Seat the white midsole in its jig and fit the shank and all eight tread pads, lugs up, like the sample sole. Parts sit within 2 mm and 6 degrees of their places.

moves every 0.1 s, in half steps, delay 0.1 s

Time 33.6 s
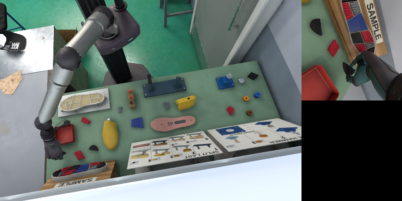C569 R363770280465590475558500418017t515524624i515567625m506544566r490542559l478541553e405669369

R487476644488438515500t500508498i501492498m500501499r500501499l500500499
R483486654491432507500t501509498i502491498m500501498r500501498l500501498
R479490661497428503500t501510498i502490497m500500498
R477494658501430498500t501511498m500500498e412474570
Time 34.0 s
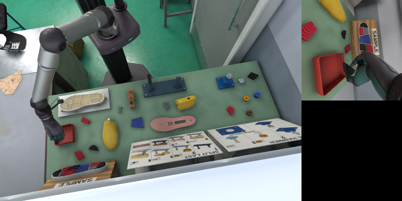C569 R360767304471585456584500446016t515524624i516566625m506545564r490543557l478542552e394657379

R479494644503438497500i501490497r499500499e389480593
R481494625506444496500l500500499e378486608
R479494618510446495500e397498598
R477494619521444495500e436506562
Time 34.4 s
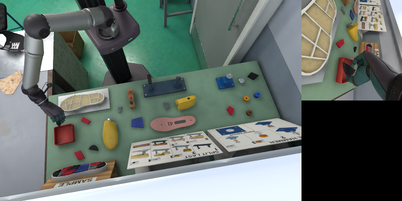C569 R357766326489587451598500478016t515524624i516566625m506545563r490543556l478542551e376653396

R478504618529446496500e468514522
R482516606535450498500e479522505
R488526585530460500500e475526504
R491534554521476501500e471530510
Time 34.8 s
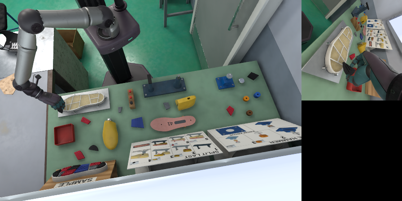C569 R355768345503594465600500508016t515524624i516566625m506545563r490543556l478542551e371656399

R494530528511488500500e472526511
R498520512t500507499i500493499e483518506
R500508504t500504499i500496499m500500501l501500501e493510502
Rm500500502r500500502l501499502e498504499
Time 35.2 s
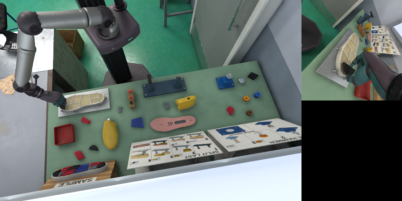C569 R354772348504595469599500513017t515524624i515567625m506545563r490543556l478542551e367659401

Rm500500503
Rr500499502l501499502
R501500503502500501500
R502506501504496500500
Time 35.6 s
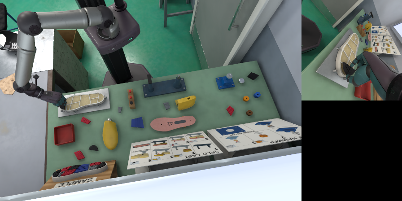C569 R354772348504595470599500513017t515524624i515567625m506545566r490542559l479541553e367659400

R502510501510492497500
R502514501510492497500
R500512500
R500510500
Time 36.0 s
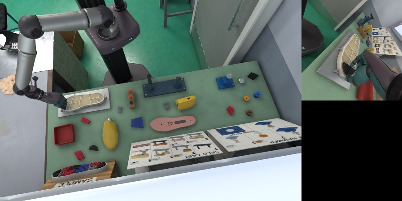C569 R354775348507596474599498517017t515524624i515567625m506545566r490542559l479540553e367663398

R502508501
hold
hold
hold
Rt500502500i500497500
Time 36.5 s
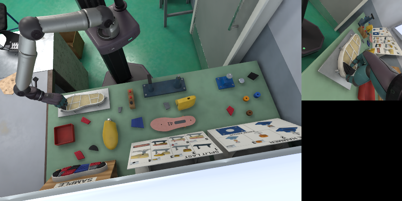C569 R354776348507596475598498517018t514523624i515567625m506545566r490542559l479540553e367663397

Rt500501500i500499500
Rt500498500i500502500
Rt500497500i500503500
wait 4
R501494503
R501488503
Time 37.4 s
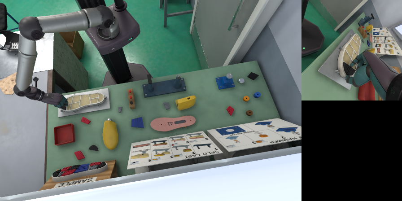C569 R354776348507596475598498517022t514521624i515570625m506545566r490542559l479540553e367663397

R502476501i500502500m500499502r500500502l500500502
R504460501500502500500m500499505r500499504
R517452500503510497500t501500500i500502500m500500506r500499505
R544456497512524492500m500500505r500499505l500500502
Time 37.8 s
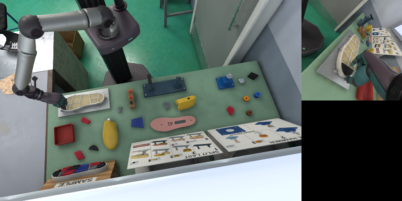C569 R354771348507597475599498516022t514520624i515572625m506544569r490541561l478540555e369659399

R575468494518538485500i500501500r500499503
R595478491524548481500m500500502r500500502l500500502
R604484490527556480500m500500502l500500502
R608490491529558479500r500500501
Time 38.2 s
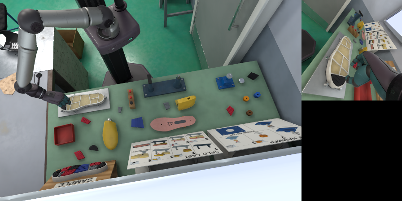C569 R367766347510598484599489493023t515520624i515573625m506544573r490540565l478540557e373653399

R610494492529560479500
R609498494527560478500
R609500494527560478500l501499501
R607504493527560478500
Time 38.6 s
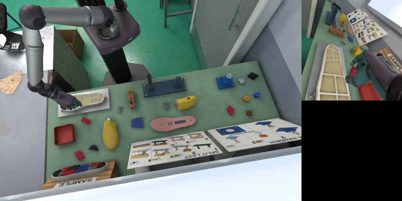C569 R386765346519598496588482456023t515520624i515573625m506544574r490540566l478540558e379648399

R607504493527558478500e531480492
R609506494527558480500e531482492
R609508494529558481500
R608510496529560481500
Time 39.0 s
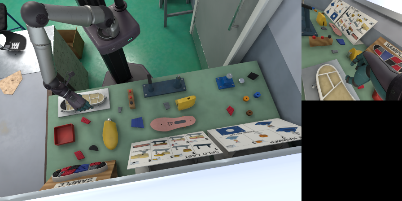C569 R405766345531595504565482426023t515520624i515573625m506544574r490540566l479539559e384644398

R606514495527560478500
R606522495527560478500
R601530497527556480500
R592536500523550483500
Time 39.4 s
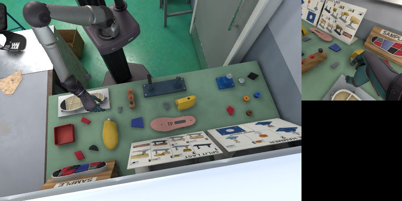C569 R424769344544589506532490406023t515520624i515573625m506544574r490540566l479539559e384646396

R572538501518540485500
R546538502512526492500
R525532501508514496500
R511518500503506499500
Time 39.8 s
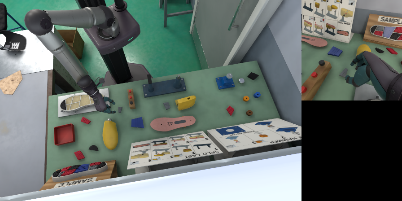C569 R436776344552585505511499401023t515520624i515573625m506544574r490540566l479539559e385651390

hold
hold
hold
hold
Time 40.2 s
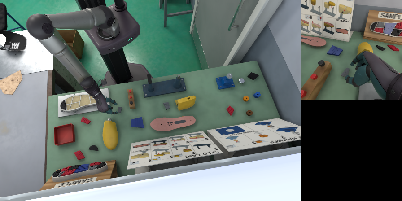C569 R437777343553585505509500400023t515520624i515573625m506544574r490540566l479539559e385652389

hold
R499498502
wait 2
R500502500t500492500i500508500
R504506500
R511518500
R518528503i500502500
R520534503
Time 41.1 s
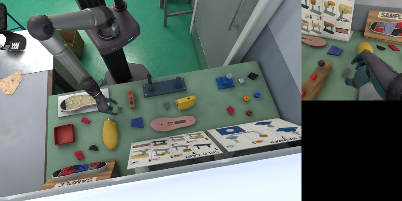C569 R438780343553585505509500400034t515513624i515581625m506544574r490540566l479539559e386654386

R519530505
R511520504
R506508502
hold
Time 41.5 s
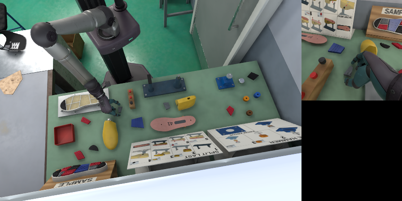C569 R440784344553585505509500400035t515513624i515581625m506544574r490540566l479539559e388658383

hold
Rt500507500i500494500
Rt500513500i500488500
Ri500488500
Rt500504500i500496500
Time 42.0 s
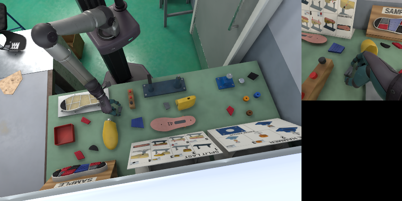C569 R440784343553585505509500400021t515522624i515572625m506544574r490540566l479539559e388658383

Rt500503499i501496499m500500499r500500499
Rt500504499i501495499m500500497r500500497l500500497
R501496503
R501478503m500500497r500500497
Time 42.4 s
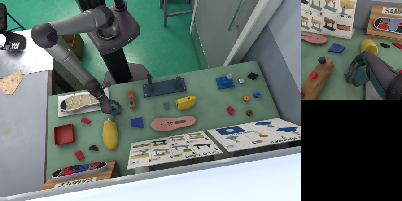C569 R440784343553585505509500400020t515522624i516571625m506544573r490540565l479539558e388658383

R495458502501500498500m500500497r500500497l501501498e491466531
R473434503501498492500m500500497l501501498
R444424502500498483500m500500497r500501498
R405436503501496475500t501505499i500495499r500501498l500500499e432478579
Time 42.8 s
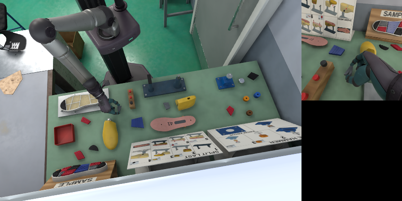C569 R438776343555583505510500400020t515522624i516570625m506544569r490540561l479540555e383651391

R376456505503496469500t501507499i500494499m500500498l500500499e444498558
R362474510506494472500t501508499i500493499m500500497r500501498l500501498
R355482512505494481500i501491499r500501498
R353486511503494491500t500509499i501490498m500500497r500501498l500501498
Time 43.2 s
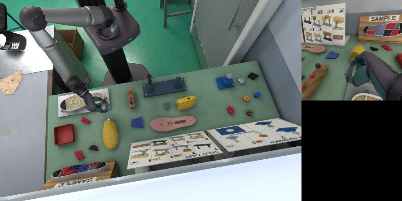C569 R415768344568573508512499401019t516523624i515570625m506544565r490541559l479541553e375651399

R352490509501494496500t500508499i501491498m500501498r500501498
R352496509501494498500t500505499i500495499
R352498507499494502500t500505499i500497499m500500501r500501500l500499500
R354498508500494513500m500500502r500500501l501499501
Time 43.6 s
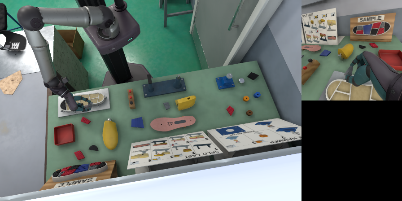C569 R392767345569572510515500401020t515522624i515570625m506545563r490542557l478542552e370655401

R359498507497496525500i501496499m500500503l501499502
R376506507495496530500t500504499m500500502r500499501
R397516507495496530500
R432524505496498522500
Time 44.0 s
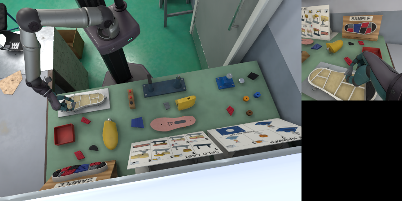C569 R368768345559580511518500402020t515522624i515570625m506544566r490542559l479540553e367658403

R463528503497498514500
R489522502
hold
hold
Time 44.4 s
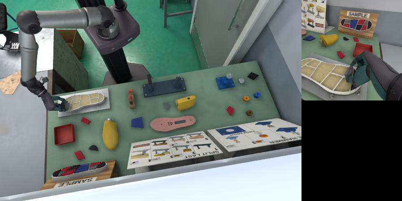C569 R361772346552585510519500402020t515522624i515570625m506544566r490541559l479540554e366660403

hold
R502498501
hold
R502502501
R502510501499502502500
R503514499
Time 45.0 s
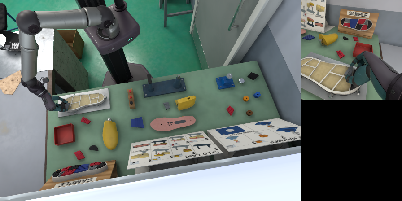C569 R361772346552585510519500402020t515522624i515570625m506544566r490541559l479540554e365660402

R502514501
R502512501
R502510501
hold
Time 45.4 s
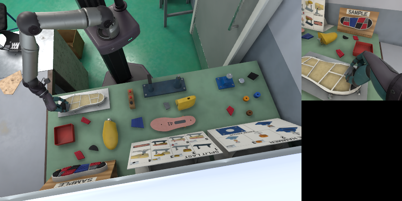C569 R361775346552585509518500402020t515522624i515570625m506544566r490541559l479540554e365662402

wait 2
Rt500503500i500497500
Rt500501500i500499500
Rt500499500i500501500
Rt500497500i500503500
hold
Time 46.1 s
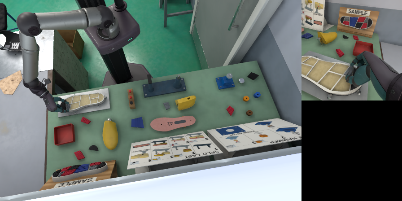C569 R361776345552585509518500402022t515521624i515571625m506544566r490541559l479540554e365662402

hold
Ri500502500m500500502r500500502l500500502
Rm500499505l500500503
R501496503m500500505
R499490502t500499500m500500505r500500502
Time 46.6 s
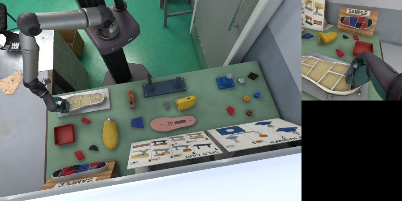C569 R361776345552585509518500402025t515519624i515575625m506544570r490541561l479540556e365662402

R499482502m500500503l500500502
R502468501r500500502
R505458498500502500500m500500501r499500502
R522462487500516494500l500499501
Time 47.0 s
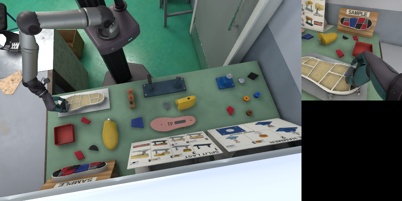C569 R361772346552585509518500402026t515518624i515575625m506544573r490541563l478540558e366659403

R540474472500530487500m500500501r500500502e518472503
R560488460501544485500
R571494452500554489500l501500501
R579500448500558496500r500499501l501500501
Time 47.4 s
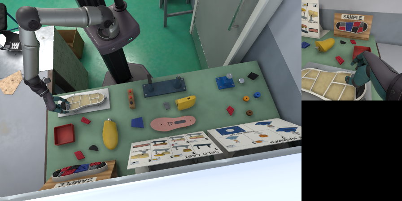C569 R368768340558582499499500400026t515518624i515575625m506543574r490541565l478539559e369654404

R578508450501558503500
R570526460504552508500r500499501
R559542469505542510500e500510487
R541546481505528508500e503518474
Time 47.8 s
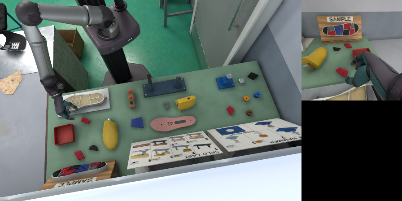C569 R381770331553582481467499406026t515518624i515575625m506543574r490540566l479539560e370652405

R525540490504516506500e507518469
R512526496e504512478
Re503506486
R502502501499502502500
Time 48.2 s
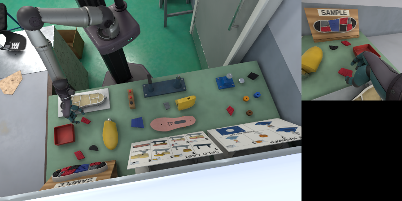C569 R385777328549585478458501409026t515518624i515575625m506543574r490540566l479539560e371654401

R499498502
hold
hold
R510516497
